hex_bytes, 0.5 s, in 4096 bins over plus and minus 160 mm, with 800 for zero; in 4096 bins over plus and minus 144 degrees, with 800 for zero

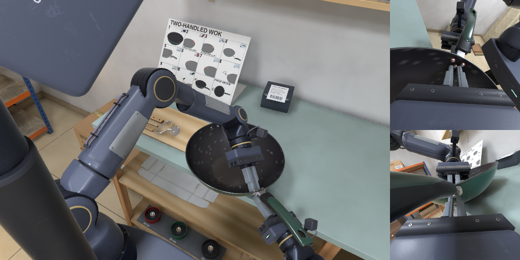R 192 691 461, -44 -7 89, 85 29 44, 7. L 179 678 492, 24 53 -81, -81 -35 -47, 9. Base. Camera 746, 0 67 74, 100 0 0

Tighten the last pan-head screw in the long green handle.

800800800800800800F588067E98018358018DDF13800800800
